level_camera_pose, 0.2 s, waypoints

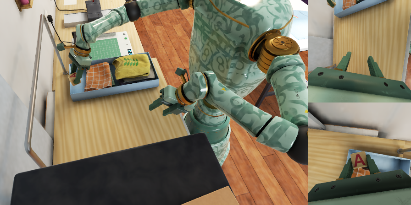R -345 698 731, -38 88 -29, -60 1 80, 39. L 23 627 495, -59 79 18, 81 59 6, 50. Base. Camera 795, 1 76 64, 100 -1 0
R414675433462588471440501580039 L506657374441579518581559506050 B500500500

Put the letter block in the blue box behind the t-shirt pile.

R412675438459588477450500587031
